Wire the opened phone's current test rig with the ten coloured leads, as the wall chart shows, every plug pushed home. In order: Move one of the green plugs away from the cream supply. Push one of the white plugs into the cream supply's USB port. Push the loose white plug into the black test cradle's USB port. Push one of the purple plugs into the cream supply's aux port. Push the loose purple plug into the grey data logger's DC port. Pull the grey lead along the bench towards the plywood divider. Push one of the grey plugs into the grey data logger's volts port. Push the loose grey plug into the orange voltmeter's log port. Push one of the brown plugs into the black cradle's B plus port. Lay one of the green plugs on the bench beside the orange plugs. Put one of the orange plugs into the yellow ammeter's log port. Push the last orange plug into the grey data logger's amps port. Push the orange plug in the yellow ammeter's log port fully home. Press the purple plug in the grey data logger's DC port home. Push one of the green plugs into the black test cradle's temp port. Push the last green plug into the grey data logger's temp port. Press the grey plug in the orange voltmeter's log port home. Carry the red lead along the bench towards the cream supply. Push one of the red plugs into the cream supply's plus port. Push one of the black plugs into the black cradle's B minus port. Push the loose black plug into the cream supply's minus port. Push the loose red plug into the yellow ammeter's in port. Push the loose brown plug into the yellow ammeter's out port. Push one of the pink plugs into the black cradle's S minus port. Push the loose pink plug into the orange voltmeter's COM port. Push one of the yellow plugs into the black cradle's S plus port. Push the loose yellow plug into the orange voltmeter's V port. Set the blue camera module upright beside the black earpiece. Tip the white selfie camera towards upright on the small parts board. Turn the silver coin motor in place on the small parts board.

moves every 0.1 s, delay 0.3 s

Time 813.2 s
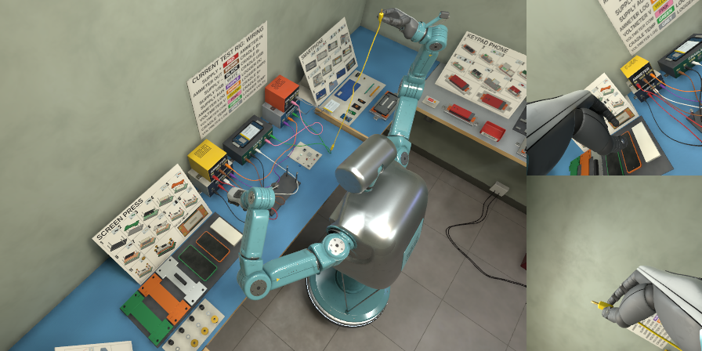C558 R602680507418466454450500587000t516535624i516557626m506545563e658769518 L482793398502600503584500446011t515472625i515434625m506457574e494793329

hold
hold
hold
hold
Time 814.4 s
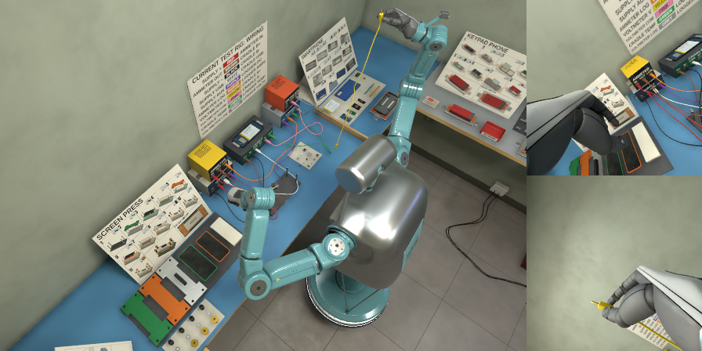C558 R602680507418466454450500587001t516535624i516557626m506545563e658769518 L482793398502600503584500446011t515472625i515434625m506457574e494793329

hold
hold
hold
hold
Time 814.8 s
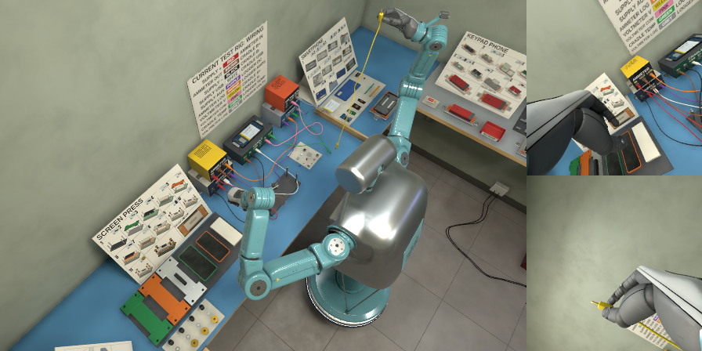C558 R602680507418466454450500587001t516535624i516557626m506545563e658769518 L482793398502600503584500446011t515472625i515434625m506457574e494793329

hold
hold
hold
hold
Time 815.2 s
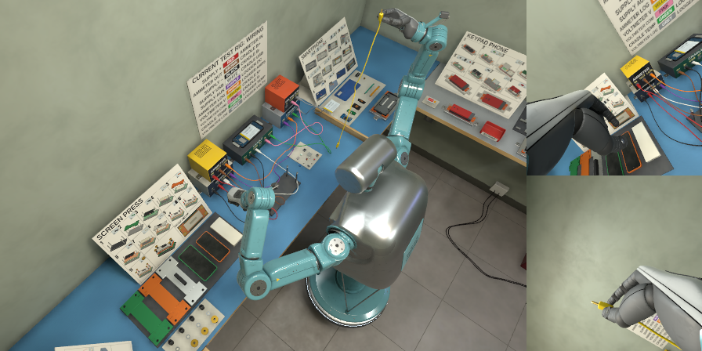C558 R602680507418466454450500587001t516535624i516557626m506545563e658769518 L482793398502600503584500446011t515472625i515434625m506457574e494793329

hold
hold
hold
hold
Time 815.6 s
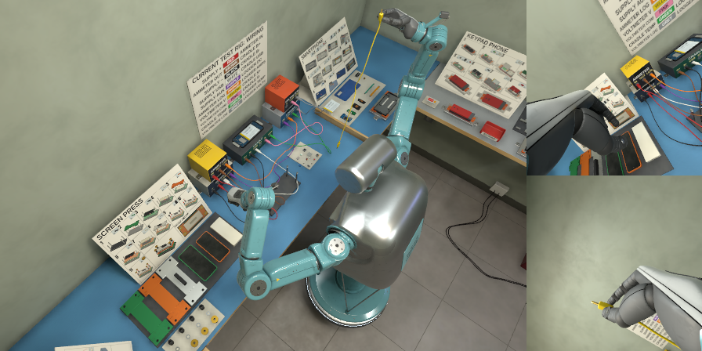C558 R602680507418466454450500587001t516535624i516557626m506545563e658769518 L482793398502600503584500446011t515472625i515434625m506457574e494793329

hold
hold
hold
hold
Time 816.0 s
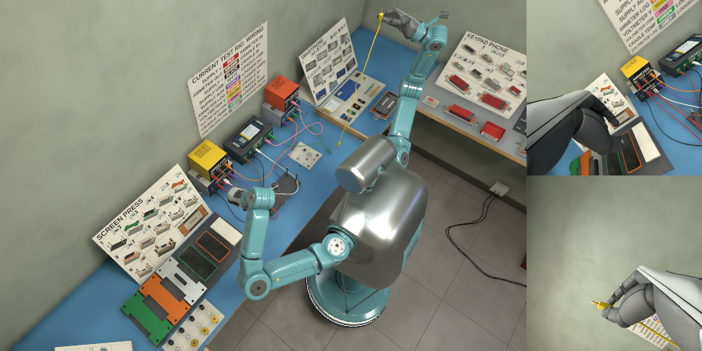C558 R602680507418466454450500587001t516535624i516557626m506545563e658769518 L482793398502600503584500446011t515472625i515434625m506457574e494793329

hold
hold
hold
hold
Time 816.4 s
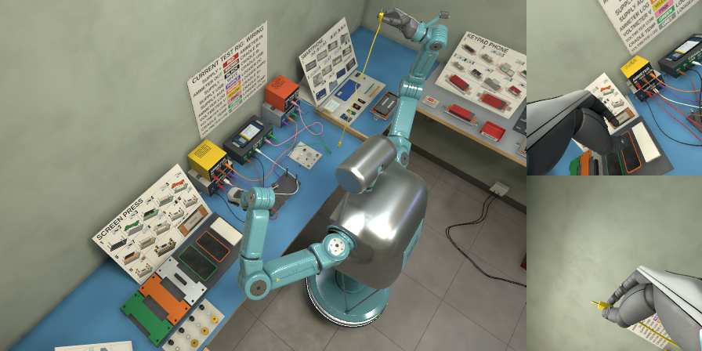C558 R602680507418466454450500587001t516535624i516557626m506545563e658769518 L482793398502600503584500446011t515472625i515434625m506457574e494793329

hold
hold
hold
hold
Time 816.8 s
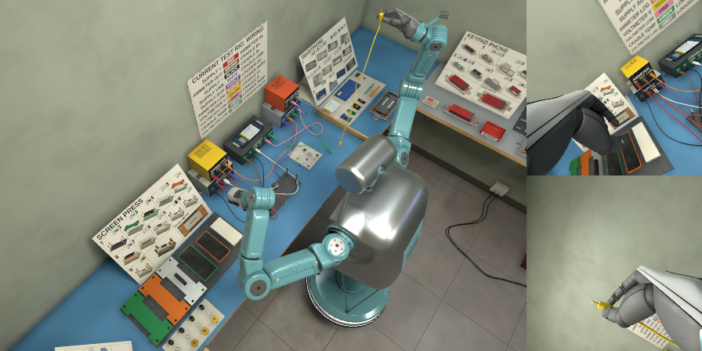C558 R602680507418466454450500587001t516535624i516557626m506545563e658769518 L482793398502600503584500446011t515472625i515434625m506457574e494793329

hold
hold
hold
hold
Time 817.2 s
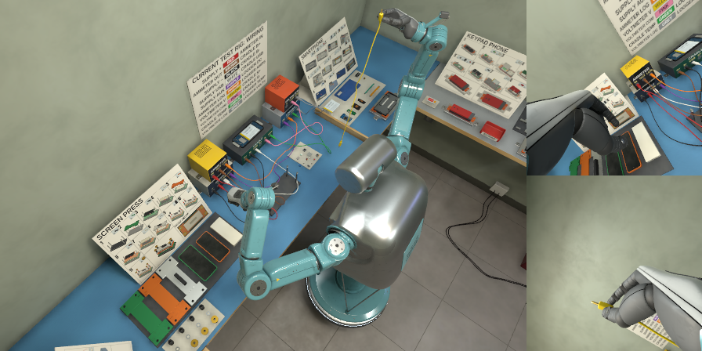C558 R602680507418466454450500587001t516535624i516557626m506545563e658769518 L482793398502600503584500446011t515472625i515434625m506457574e494793329

hold
hold
hold
hold
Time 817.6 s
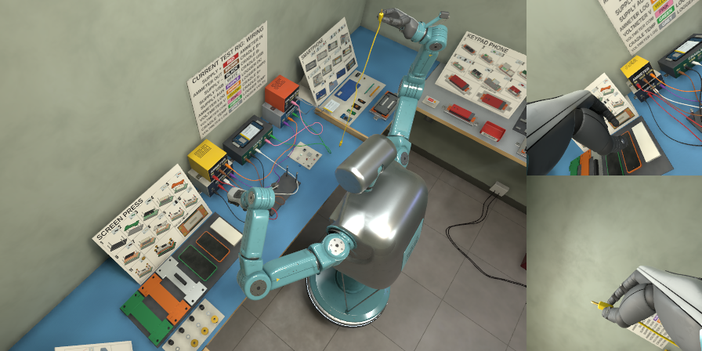C558 R602680507418466454450500587001t516535624i516557626m506545563e658769518 L482793398502600503584500446011t515472625i515434625m506457574e494793329

hold
R500503500
R500507500
R501512499
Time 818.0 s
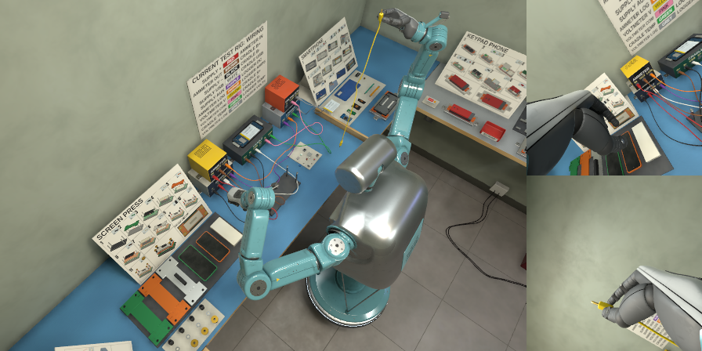C558 R602680507418466454450500587001t516535624i516557626m506545563e658769518 L482793398502600503584500446011t515472625i515434625m506457574e494793329

R502516499500501500500
R502520499
R502523498
R502524498500501500500
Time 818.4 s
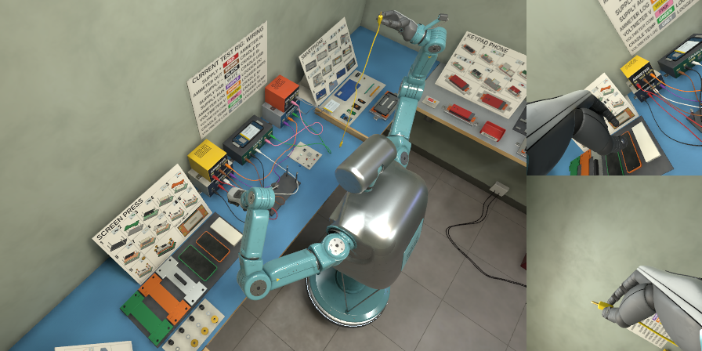C558 R602684507418466454451500587001t516535624i516557626m506545563e660773519 L482793398502600503584500446011t515472625i515434625m506457574e494793329

R502523499
R502521499500501499500
R502519499500501499500i502491497
R504516500501503499500
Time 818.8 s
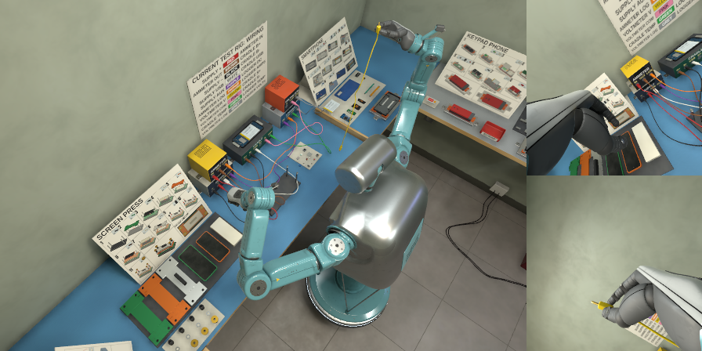C558 R603693506418465455452500588001t516535624i516557626m506545563e667782519 L482793398502600503584500446011t515472625i515434625m506457574e494793329

R507513503501504499500
R512511508500506499500
R515510513500508499500
R518510516501510499500
